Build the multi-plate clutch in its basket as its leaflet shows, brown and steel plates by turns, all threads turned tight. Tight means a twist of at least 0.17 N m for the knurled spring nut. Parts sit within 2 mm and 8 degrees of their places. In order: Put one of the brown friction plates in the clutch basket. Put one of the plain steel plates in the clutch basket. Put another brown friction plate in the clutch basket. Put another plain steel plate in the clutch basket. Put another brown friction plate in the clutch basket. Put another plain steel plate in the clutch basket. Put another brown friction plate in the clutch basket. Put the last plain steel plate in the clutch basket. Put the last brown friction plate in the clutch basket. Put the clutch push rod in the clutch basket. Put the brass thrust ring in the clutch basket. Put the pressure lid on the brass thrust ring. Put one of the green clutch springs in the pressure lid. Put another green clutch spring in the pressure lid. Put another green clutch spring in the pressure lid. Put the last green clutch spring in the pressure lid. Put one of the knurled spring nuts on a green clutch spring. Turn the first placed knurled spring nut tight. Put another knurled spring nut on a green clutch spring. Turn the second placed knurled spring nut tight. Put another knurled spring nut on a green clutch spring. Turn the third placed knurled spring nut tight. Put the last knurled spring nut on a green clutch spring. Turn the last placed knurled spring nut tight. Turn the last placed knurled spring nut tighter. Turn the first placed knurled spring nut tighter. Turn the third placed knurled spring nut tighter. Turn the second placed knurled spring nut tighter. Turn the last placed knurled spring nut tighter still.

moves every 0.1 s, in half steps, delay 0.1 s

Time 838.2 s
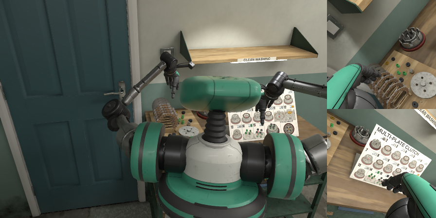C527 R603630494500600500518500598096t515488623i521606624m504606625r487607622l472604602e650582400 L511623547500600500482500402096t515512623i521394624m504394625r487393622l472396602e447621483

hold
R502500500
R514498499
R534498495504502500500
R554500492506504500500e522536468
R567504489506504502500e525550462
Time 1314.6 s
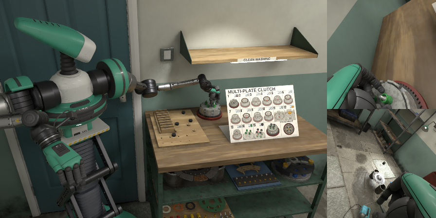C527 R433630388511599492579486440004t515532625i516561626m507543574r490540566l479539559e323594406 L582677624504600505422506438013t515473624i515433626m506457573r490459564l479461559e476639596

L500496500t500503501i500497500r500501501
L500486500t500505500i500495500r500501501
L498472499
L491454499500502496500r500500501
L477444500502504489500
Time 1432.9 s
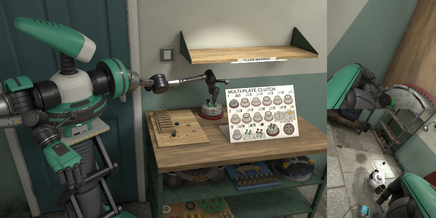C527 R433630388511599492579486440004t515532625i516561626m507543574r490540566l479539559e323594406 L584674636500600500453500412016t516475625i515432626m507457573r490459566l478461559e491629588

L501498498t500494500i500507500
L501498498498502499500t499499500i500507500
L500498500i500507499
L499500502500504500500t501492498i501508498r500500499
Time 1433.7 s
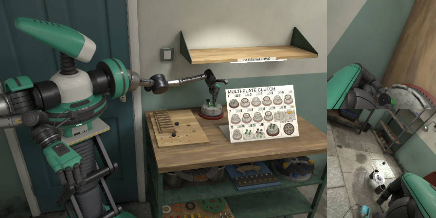C527 R433630388511599492579486440004t515532625i516561626m507543574r490540566l479539559e323594406 L585674635500600500449500414009t516471625i515438626m507457571r490459564l479460557e490629588

L499498502500536500500m500500497l501499498
L498498503500552500500m500500497r499500497l501499498
L498498503500560500500
L500498504500560500500t504474490m500500497r500500497l500500498
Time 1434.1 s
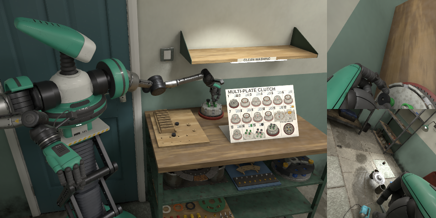C527 R433630388511599492579486440004t515532625i516561626m507543574r490540566l479539559e323594406 L585674635500600500427499432006t515470624i524442625m507457568r490459560l479460555e487632590

L500498504500560500500
L500498504500562500500t504475490m500500497r500499497l500500498
L501498503500562500500
L501498503498558499500
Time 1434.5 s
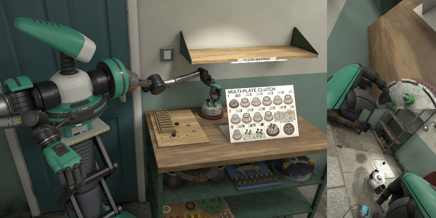C527 R433630388511599492579486440004t515532625i516561626m507543574r490540566l479539559e323594406 L585674635499600500405499469006t520470624i524441625m507457564r490459557l479460552e486631592

L500498504499538497500t500474490i496522490m500499499r500499499l500499499
L500496507501516498500
Lt496479492i499519491m500499499r500498499
hold
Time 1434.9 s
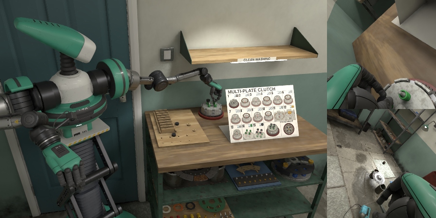C527 R433630387511599492579486440004t515532625i516561626m507543574r490540566l479539559e323594406 L585674634500600500400500491000t525462622i516444624m507456563r490458556l478459551e489625591

Lt495488496i503515494
L495498509t497496499i501505498r500501500
L496498507502498501500t499501500i500499500
L496498507502494501500t498502500
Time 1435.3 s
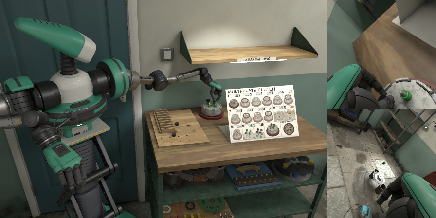C527 R433630388511599492579486440004t515532625i516561626m507543574r490540566l479539559e323594406 L585674634500600500400500491000t527462622i517442625m507455563r490458556l478458551e489625591

L496498507500484500500t497503500i499500499
L496500507500456500500t496503500i499500499
L496500507502430501500t494506501i499497500m500500502r500501502l500501501e474536508
L495500504502418501500t490509502i499495500m500502504r500501504
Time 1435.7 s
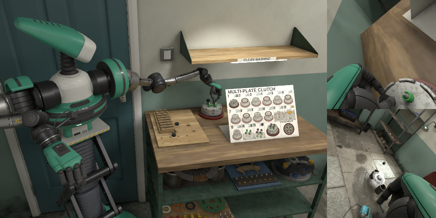C527 R433630388511599492579486440004t515532625i516561626m507543574r490540566l479539559e323594406 L585674635500600499403500476003t528465622i515438625m507455563r490458556l478458551e487629592

L496500502500414500500t489510502i500494500m500501507l501502505
L500500500501414498500t487507501i500496500m500500504r500501506l501501504
L503500499501420498500i500499501m500500502
L502498501500448500500t498499500m500500502r500500504l500500502
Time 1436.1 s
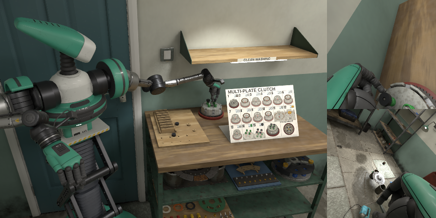C527 R433630388511599492579486440004t515532625i516561626m507543574r490540566l479539559e323594406 L584674635500600500439500421017t514476624i515432625m507456569r491460562l479461556e487631591

Lr500500502
Lt502498500m500500502r499500502l500500502
L497500501500500500500m499500502l500500502
Lt501499500m499500502
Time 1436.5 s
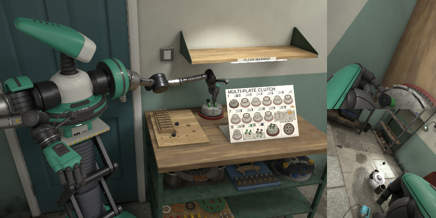C527 R433630388511599492579486440004t515532625i516561626m507543574r490540566l479539559e323594406 L584674636500600499452499412015t514475624i515432626m507457571r490460565l478461558e491628588

Lm500500502l500500501
L501500498t500498500i500504499m500499502
Lt500496500i500506499
L500500500t500496500i500506500l501500501
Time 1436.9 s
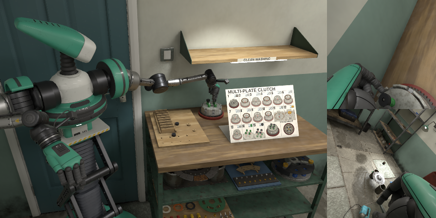C527 R433630388511599492579486440004t515532625i516561626m507543574r490540566l479539559e323594406 L584674635500600500452499412014t515474624i515433626m506457573r490460566l478461559e491628589

L500500500503502499500t500499500m500500501
L500500500502504501500t501492498i501507498m500500499r500500499l501500500
L500502500500504500500t502482495i503516494m500500497r500500497l500500497
L500500500500506500500t502475491i504523490
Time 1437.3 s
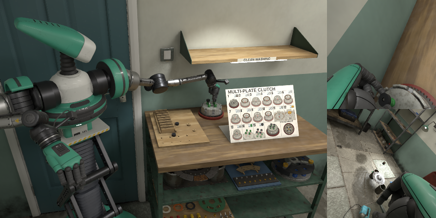C527 R433630388511599492579486440004t515532625i516561626m507543574r490540566l479539559e323594406 L584674635499600500451500413010t515472624i515437625m506456573r490460565l479461559e490628589

L500500500500512500500m500500497r500500497l501500497
L500500500500520500500t502475491i504523491m500500497r500500497l501499498
L500500500498534499500m500500497l501499498
L500500500500550500500t501475491m500500497r500500497l500500498
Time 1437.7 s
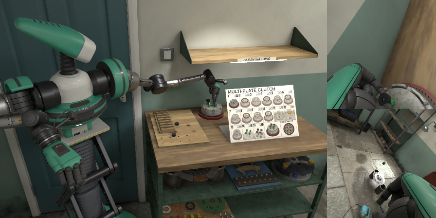C527 R433630388511599492579486440004t515532625i516561626m507543574r490540566l479539559e323594406 L584674635500600500442500419009t516470624i515438625m506456569r490460561l479460555e489630590

L500500500500560500500
L501500503500560500500i504524490m500500497r500499497l500500498
L502500501500560500500
L502500501500562500500t499475491m500500497r500499498l500499498
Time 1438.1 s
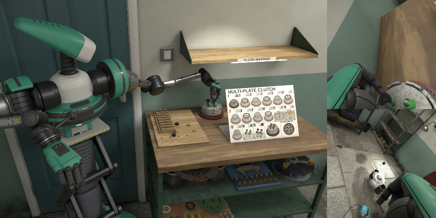C527 R432630388511599492579486440004t515532625i516561626m507543574r490540566l479539559e323594406 L584674635500600500414500449009t518471624i515438625m506456566r490460558l478460553e485632592

L502500501500562500500
L502498501500556500500
L501498503500536500500t496475491i504522491m500499499r500499499l500499499
hold
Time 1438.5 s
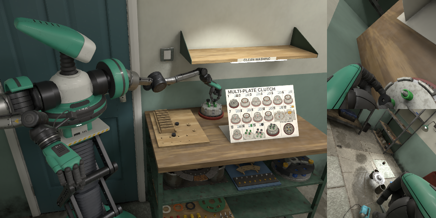C527 R432630388511599492579486440004t515532625i516561626m507543574r490540566l479539559e323594406 L585674635500600500401500484008t520471624i516440625m507456564r490459557l478459552e488627592

L500500504500504500500
Lt494475491r500498499
hold
Lt495481494i503516494r500499500
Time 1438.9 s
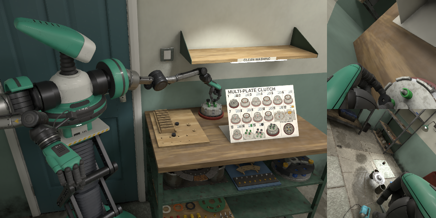C527 R432630388511599492579486440004t515532625i516561626m507543574r490540566l479539559e323594406 L585674635500600500400500490008t520471624i516440625m507455563r490457556l478458551e489625592

L501500503502494501500t498494498i501506498r500501500
L499500502502484501500t500501500i500499500
L499500502502458501500t500501500r500501500
L499500502500430500500t500501500i500498500
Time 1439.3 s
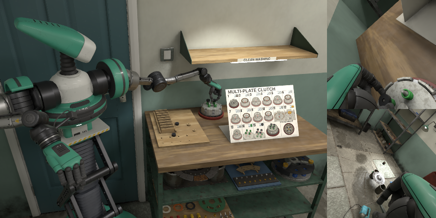C527 R433630388511599492579486440004t515532625i516561626m507543574r490540566l479539559e323594406 L585674635500600500402500482011t521472624i516438625m507455563r490458556l478458551e488627592

L497500501500416500500t499502500i500498500
L498500499500414500500
L501500498500416500500i500499500e522482487
L500500500502420501500
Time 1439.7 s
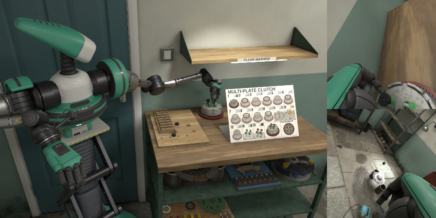C527 R433630388511599492579486440004t515532625i516561626m507543574r490540566l479539559e323594406 L584674635500600500428500430014t520474624i516436625m507455563r490458556l478458551e486632592

L499498502503448499500
L499496502501480498500t499500500i500499500m500501503r500501502l500501501
Lt498500500m500501505l501502504
Lt496500500i499498500m500500506r500501506l500501503
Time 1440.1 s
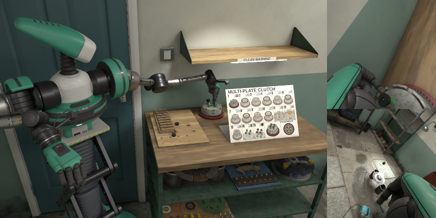C527 R433630388511599492579486440004t515532625i516561626m507543574r490540566l479539559e323594406 L585674635500600501452501412015t520475624i516435625m507456565r490459557l478459551e490628589

L500500500t495497500i499501500m500501509r500501509l501502507
Lt497495500i500503500l501501506
L500500500i500504500
L499498502t499500500i500504500
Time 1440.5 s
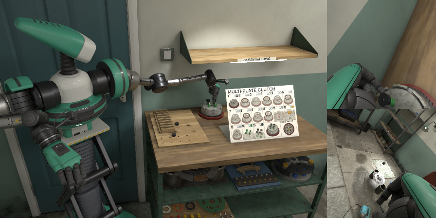C527 R433630388511599492579486440004t515532625i516561626m507543574r490540566l479539559e323594406 L585674635500600500452500412012t515473625i515435625m507457574r490460566l479461559e490628589

L499500502497502501500t500498499i500501500
L499500502497504501500t501488497i502509497m500500498r500500498l500500499
L499500502500506500500t502478493i503518493m500500497r500500497l500500497
L500500500500512500500t502472491i504523491m500500497
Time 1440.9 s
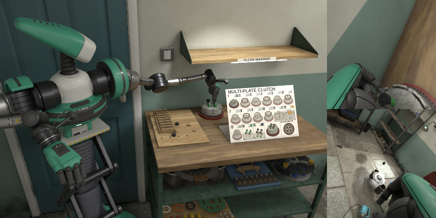C527 R433630388511599492579486440004t515532625i516561626m507543574r490540566l479539559e323594406 L584674635500600499450499413010t516472624i516438625m507457574r490460565l479461559e490628589

L500498500500520500500m500500497r500500497l501500497
L499498502500536500500m500500497r500500497
L501500503500550500500t502475491m500500497l501499498
L501500503500558500500m500500497r500500497l500500498
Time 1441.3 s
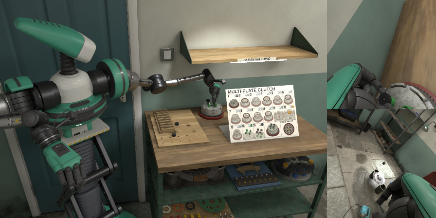C527 R433630388511599492579486440004t515532625i516561626m507543574r490540566l479539559e323594406 L584674635499600500434499424008t517470625i517438625m507457570r491460562l479461555e488630591

L501500503500560500500
L502500501500562500500t497475491m500500497r499500497l500500498
L502498501498562499500
L502498501498560499500m500500497r500499498l500499498
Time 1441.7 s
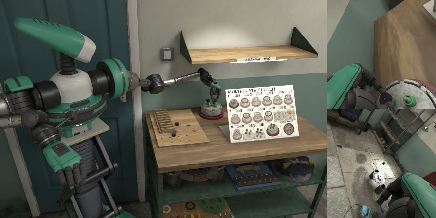C527 R432630388511599492579486440004t515532625i516561626m507543574r490540566l479539559e323594406 L584674636499600500409499459008t521470624i517438625m507457566r490460558l479460553e485631593

L502500501501556498500
L502498501501538498500t494476491i503522491m500499498l500499499
Lt493476491r499499499l500499499
hold
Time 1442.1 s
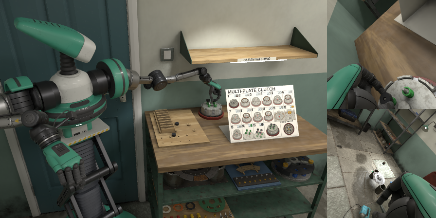C527 R432630388511599492579486440004t515532625i516561626m507543574r490540566l479539559e323594406 L584674636500600500401500489008t522470624i516438625m507456564r491459557l479460551e489625592

hold
L501500498500494500500t495487496i501511496
L500500496500484500500t501500500i501500500r501500500
L502500497502458501500t500501500i500499500
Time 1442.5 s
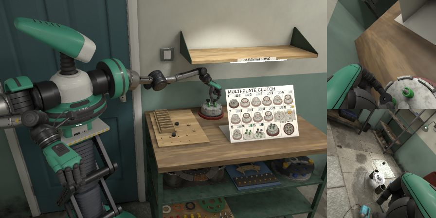C527 R432630388511599492579486440004t515532625i516561626m507543574r490540566l479539559e323594406 L584674636500600500401500487009t521471624i515438625m507456563r490459556l478459551e488625592

L501500498501432503500t500501500i500499500
L498500499500418500500t500501500i500498500
L500500500501414498500t500501500i500497500
L500500500500414500500
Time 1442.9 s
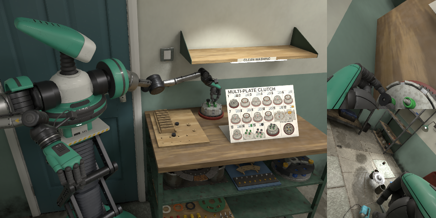C527 R433630388511599492579486440004t515532625i516561626m507543574r490540566l479539559e323594406 L584674635500600499418500442013t521473625i516436625m507456563r491459556l478459551e485631593

L500498500500420500500t500502500i500499500m500500501r499501501l500501501
L499498502502448501500t497501499i500499500m500501506r500502503l501502503
Lt496500499r500501506l500501505
Lt495500500i499499500m499500506l500501503
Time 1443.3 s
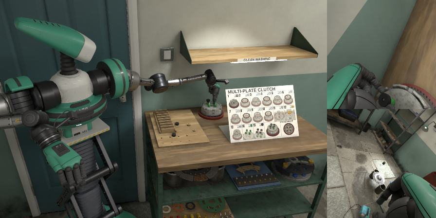C527 R433630388511599492579486440004t515532625i516561626m507543574r490540566l479539559e323594406 L585674636499600500452500412014t520475624i516434625m507457567r490460559l479460553e490628589

Ll500500502
Lt498499500i500501500m500500505r499500504l501500504
L500500500499500497500t499495500i500503500m500500504
Ll500500503
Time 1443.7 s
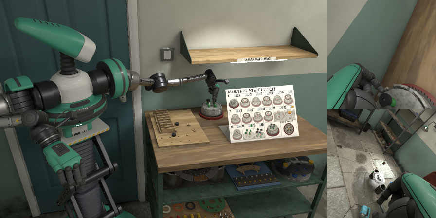C527 R433630388511599492579486440004t515532625i516561626m507543574r490540566l479539559e323594406 L584674636499600500452500412015t516474624i515433625m506457571r490460563l479461557e491628589

L498500499501502498500t499500500i500503500
L500500500500504500500t500501500i500504501
L500500500500504500500
L500500500500506500500t500493499i500504499
